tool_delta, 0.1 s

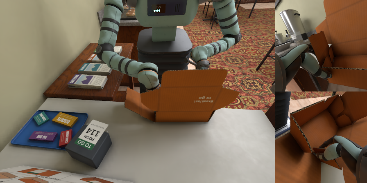R 61 516 450, -31 94 -13, 95 29 -11, 18, tips 12 35 104, 17 46 105, 4 84 106. L 291 467 527, -28 80 -53, -53 34 78, 63, tips 11 0 104, 18 -75 105, 3 -76 105. Base. Camera 1324, -4 66 75, 100 6 0

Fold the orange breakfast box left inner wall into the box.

R502500510504501498485t500516493i500491496m503507500 L501499501500500500485t504495501i500500499m500500500 B500500500
